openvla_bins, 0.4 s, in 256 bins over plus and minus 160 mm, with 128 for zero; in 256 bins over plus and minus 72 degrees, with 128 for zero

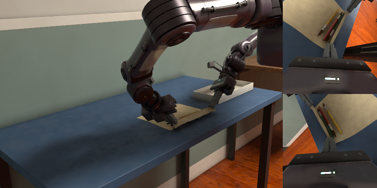R 284 44 1224, -51 82 -26, -26 14 95, 2. L 111 95 1074, 55 51 65, 83 -31 -46, 2. Base. Camera 434, -3 -96 -28

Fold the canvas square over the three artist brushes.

119 119 136 93 193 106 10 118 119 135 83 86 81 13 128 128 128
